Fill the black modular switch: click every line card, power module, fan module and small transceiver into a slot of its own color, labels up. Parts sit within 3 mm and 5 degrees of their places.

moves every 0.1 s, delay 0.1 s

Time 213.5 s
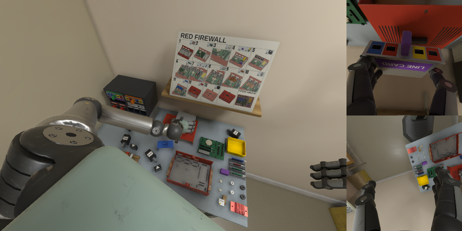C550 R605583262500600499417500555126t500425645i523574647m500574647r477574647e626505191 L516660370526566571407498536113t500563646i523430648m500432648r477441647e416592333

L447495495500498501500
L446495496500498501500
L446496495499499501500
L446496495498499501500
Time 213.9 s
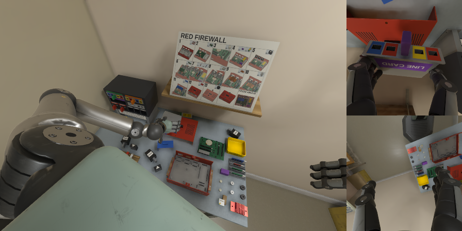C550 R605583262500600499417500555126t500425645i523574647m500574647r477574647e626505191 L494658368524566571406497534113t500563646i523430648m500432648r477441647e400578328

L447496496498499501500
L446496497497499501500
L448495497496499501500
L452494498496499501500
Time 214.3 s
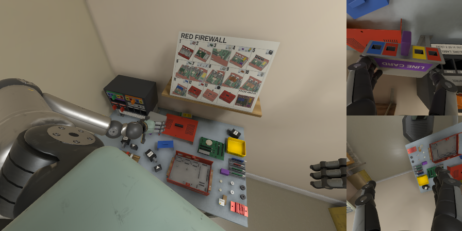C550 R605583262500600499417500555126t500425645i523574647m500574647r477574647e627505191 L471658367522569569406497534113t500562646i523430648m500432648r477441647e388561319

L457494499496500501500
L468494500497500501500
L477495501498500501500
L481495501498500500500
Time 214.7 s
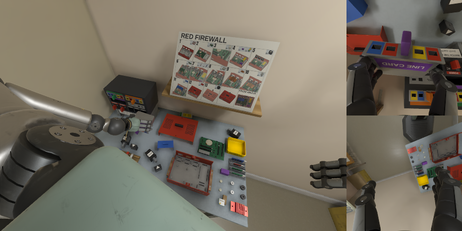C550 R605583262500600499417500555126t500425645i523574647m500574647r477574647e627505191 L453656367521574564406498534113t500562646i523430648m500432648r477441647e382547310

L479494501497500500500e496487487
L472492503496500500500e495484483
L462490507496500501500
L454490510495500501500
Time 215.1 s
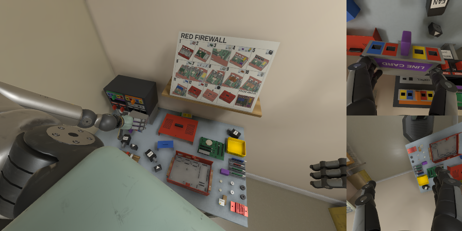C550 R605583262500600499417500555126t500425645i523574647m500574647r477574647e627505191 L443654368521577561406499534113t500562646i523430648m500432648r477441647e380539304

L452489513495500500500
L449489516495500499500
L451491517496499499500
L451493517496498500500
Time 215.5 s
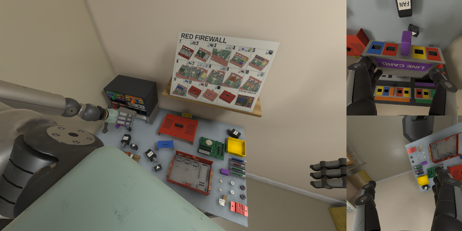C550 R605583262500600499417500555126t500425645i523574647m500574647r477574647e627505191 L422651374521581555406502534113t500562646i523430648m500432648r477441647e379530298

L455494517497498500500r500524501
L466494517
L477495518500499499500
L491497517
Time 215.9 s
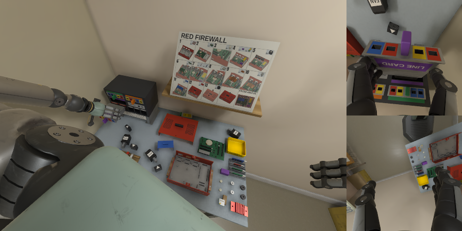C550 R606583262500600499417500555126t500425645i523574647m500574647r477574647e627505191 L403649382521583551405504532113t500563646i523430648m500432648r477441647e380529297

L501498515500499500500
L504498510
L503497505
L501497501
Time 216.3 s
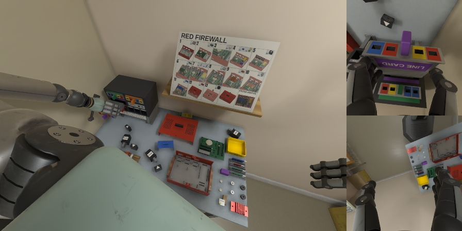C550 R606583262500600499417500555126t500425645i523574647m500574647r477574647e627505191 L402649389521584551405505531113t500563646i523430648m500432648r477441647e380531300

hold
L500498499
hold
hold
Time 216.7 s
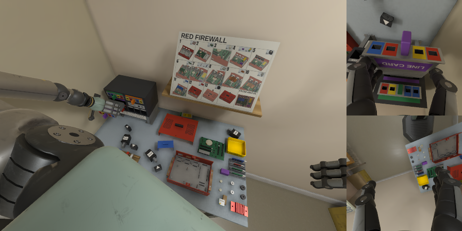C550 R606583262500600499417500555126t500425645i523574647m500574647r477574647e627505191 L402648390521584551405505531113t500563646i523430648m500432648r477441647e380532300

hold
hold
L501497498
L502497497
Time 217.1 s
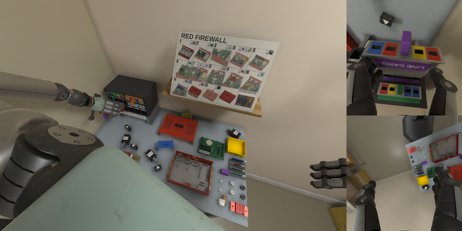C550 R606583262500600499417500555126t500425645i523574647m500574647r477574647e627505191 L402649390521584551405505531113t500563646i523430648m500432648r477441647e380532300

L502497497
hold
hold
L501498503
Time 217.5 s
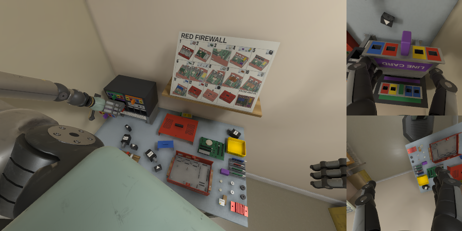C550 R606583262500600499417500555126t500425645i523574647m500574647r477574647e627505191 L402648390521583551405505531113t500563646i523430648m500432648r477441647e380532300

L502498507500500501500
L503498507
L503499506
L504498509
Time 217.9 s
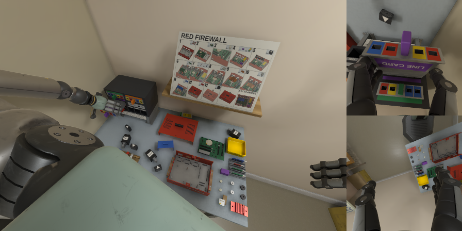C550 R606583262500600499417500555126t500425645i523574647m500574647r477574647e627505191 L403648393520584551405504531113t500563646i523430648m500432648r477441647e380533302

L504498511
L506497513
L506498513
L504498509
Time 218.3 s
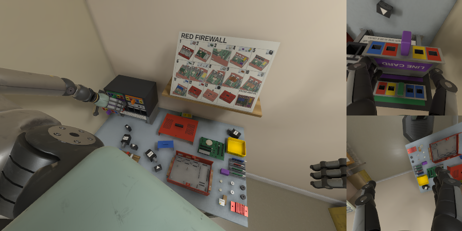C550 R606583262500600499417500555126t500425645i523574647m500574647r477574647e627505191 L405649399520584551405504531113t500563646i523430648m500432648r477441647e381536305

hold
L501497499
hold
Lt500473501i500510503m500512503r500519501
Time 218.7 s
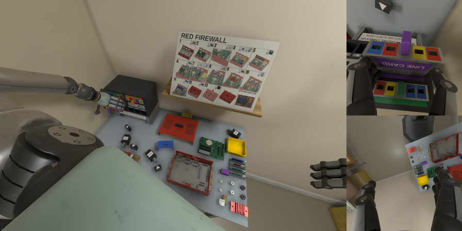C550 R606583262500600499417500555126t500425645i523574647m500574647r477574647e627505191 L405649400520584551405504531113t500563646i523430648m500432648r477441647e381538306

L501498498t500491501i500503501m500504501r500506501
Lt500501500i500499500m500499500r500499500
hold
Lt500500501r500498500
Lt500500501m500499501r500498500
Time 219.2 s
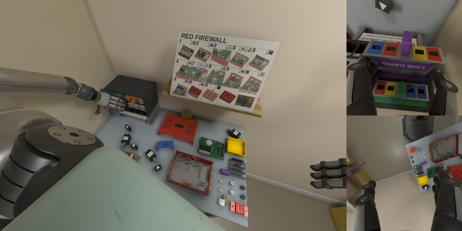C550 R606583262500600499417500555126t500425645i523574647m500574647r477574647e627505191 L406649401520584551405504531117t500566645i523428647m500431647r477441647e381538306

Lt500502501r500496500
Lt500508500i500499500m500498500r500491500
Lt500510499i500498500m500498499r500488500
Lm500498499r500490500
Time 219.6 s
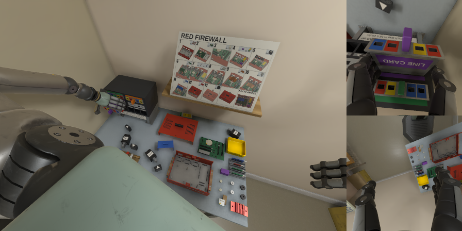C550 R606583262500600499417500555126t500425645i523574647m500574647r477574647e627505191 L406648401520584551405504531122t500568646i523429648m500429648r477436647e381538306

Lt500503499i500499499m500498499
Li500499499m500498499
L499499496
L496498487
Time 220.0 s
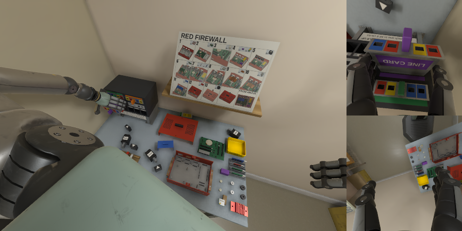C550 R606583262500600499417500555126t500425645i523574647m500574647r477574647e627505191 L405649400520584551405504531126t500575645i523427647m500427647r477426647e381538306

L493498477
L490498469e496487485
L489499464e496486483
L491499463e497485483
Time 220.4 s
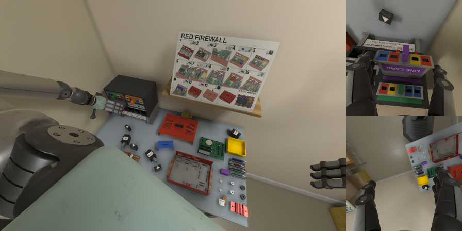C550 R605583262500600499417500555126t500425645i523574647m500574647r477574647e627505191 L402648389520584551405504531126t500575645i523426646m500426647r477426647e380531300

L495500464500501500500e498486485
L508500470500504501500
L521501476499506502500
L529503480499507502500
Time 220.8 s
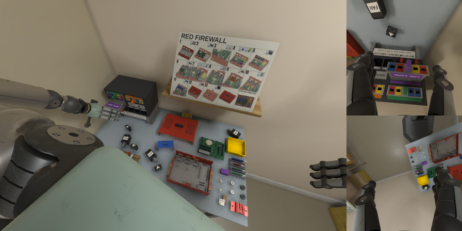C550 R606583262500600499417500555126t500425645i523574647m500574647r477574647e627505192 L403649377521584550406503534126t500575645i523426646m500426647r477426647e379527296

L530503483500507502500
L525501487500506502500
L519500491500504501500
L512500500500502500500
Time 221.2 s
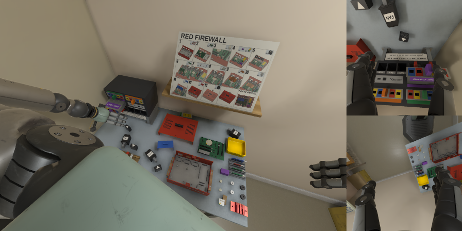C550 R605583262500600499417500555126t500425645i523574647m500574647r477574647e627505191 L414650371523585548410500543126t500575645i523426646m500426647r477426647e379526296

L508499509
L507499518
L507498523
L510496531
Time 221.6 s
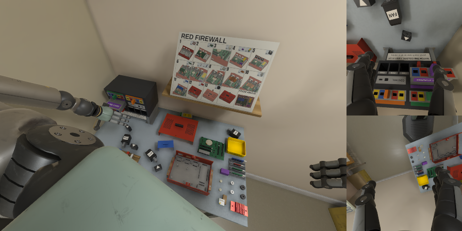C550 R606583262500600500417500555126t500425645i523574647m500574647r477574647e627505193 L418650377522585548409500542126t500576645i523426646m500426647r477426647e380529300

L510500530
L509500527500502500500
L508498523
L506497517
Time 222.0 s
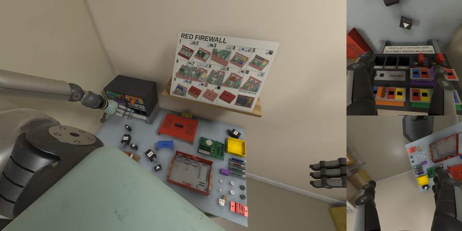C550 R606583262500600499417500555126t500425645i523574647m500574647r477574647e627505191 L422650387523585547410500543126t500576645i523426646m500426647r477426647e380534303

L505498512
L504498510
L504498512
L505498516
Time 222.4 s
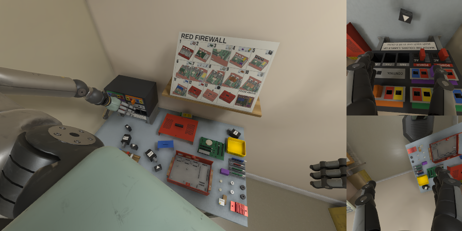C550 R606583262500600500417500555126t500425645i523574647m500574647r477574647e627505192 L423650392522586547409500542126t500576645i523426646m500426647r477426647e381538308

L506498518
L506499518
hold
hold
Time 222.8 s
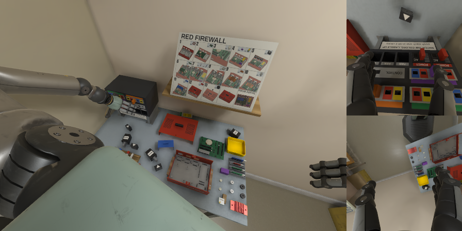C549 R606583263500600500417500555126t500425645i523574647m500574647r477574647e627505194 L424650394520586547408500539126t500576645i523426646m500426647r477426647e382539310

hold
L501498507
L498498497t500499501
L495498486
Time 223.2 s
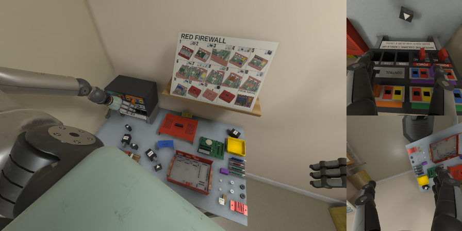C550 R606583262500600500417500555126t500425645i523574647m500574647r477574647e627505193 L423650393520586548408500539126t500576645i523426646m500426647r477426647e382539309

L492498476
L491498472t500499500
L493497476e497492489
L496498486t500500499
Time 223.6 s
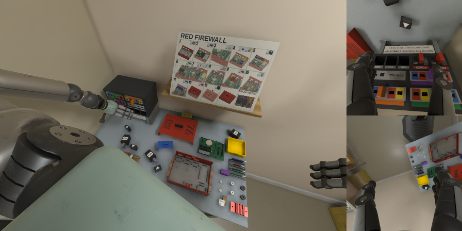C550 R605583262500600499417500555126t500425645i523574647m500574647r477574647e627505191 L420650383523585547410500543126t500575645i523426646m500426647r477426647e380532302

hold
hold
L501500500t500501500
B500499500
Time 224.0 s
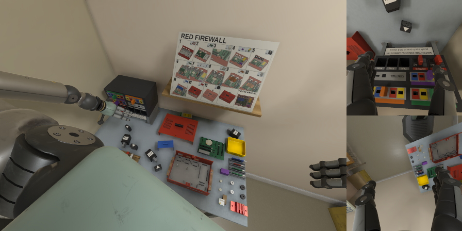C550 R606583262500600499417500555126t500425645i523574647m500574647r477574647e627505192 L420650382523585547410500544126t500575645i523426646m500426647r477426647e380532301

B499493503
B498480507
B497466513
B497454517
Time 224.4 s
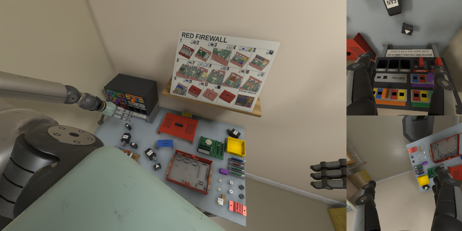C550 R606582261501600499417501555126t500425645i523574647m500574647r477574647e628505190 L421651381524585547410501544126t500576645i523426646m500426647r477426647e381531300

B496445520
B495439522
B495439522
B496441522
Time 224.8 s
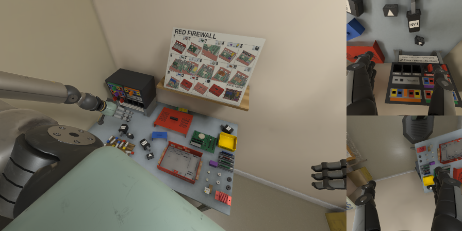C550 R606583262500600500417500555126t500425645i523574647m500574647r477574647e624505192 L420649382523585547410500544126t500576645i523426646m500426647r477426647e377531304

B496448520
B497458516
B497470512
B498484507
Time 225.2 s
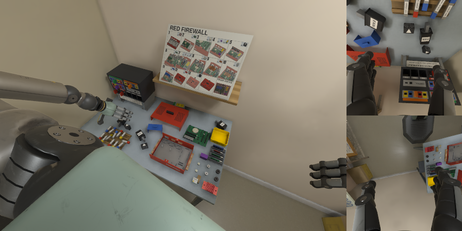C550 R605583262500600500417500555126t500425645i523574647m500574647r477574647e624505193 L419649382523585548410500544126t500576645i523426646m500426647r477426647e378532304

hold
hold
hold
hold
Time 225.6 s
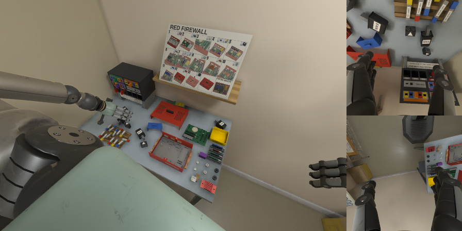C550 R605583262500600499417500555126t500425645i523574647m500574647r477574647e627504192 L420650382523585547410500544126t500576645i523426646m500426647r477426647e380532301

hold
hold
hold
hold
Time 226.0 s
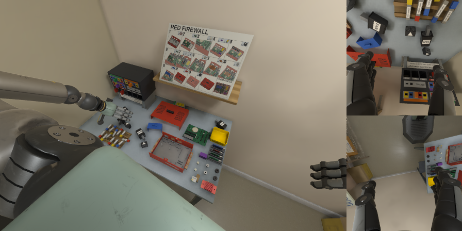C550 R606583262500600499417500555126t500425645i523574647m500574647r477574647e627505191 L420650382523585547410500544126t500576645i523426646m500426647r477426647e380532301

hold
hold
Lt500499499i500503500m500502500r500500499
Li500515504m500502499r500512503
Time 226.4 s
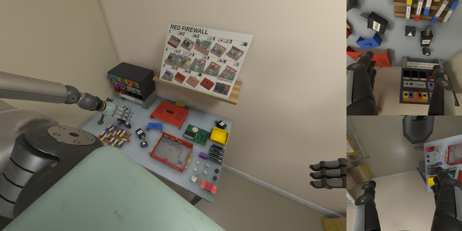C550 R606583262500600499417500555126t500425645i523574647m500574647r477574647e627505191 L420650382523585547410500544126t500576645i523426646m500426647r477426647e380532301

Lt500499498i500520505m500502499r500520505
Lt500497500i500520505m500503500r500520505
Lt500495500i500520502m500506500r500520503
Lt500494501i500520502m500506501r500520502
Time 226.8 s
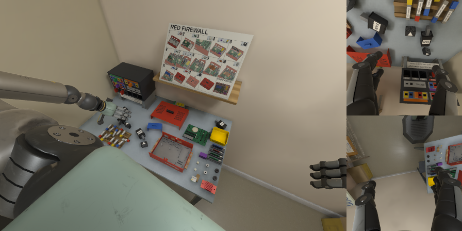C550 R605583262500600499417500555126t500425645i523574647m500574647r477574647e627505191 L420650382523585547410500544126t500573644i523446651m500430646r477445652e380532301

Lt500493500i500520500m500506500r500520500
Lt500494500i500520499m500504500r500520499
Li500519498r500520498
Li500519496r500519497
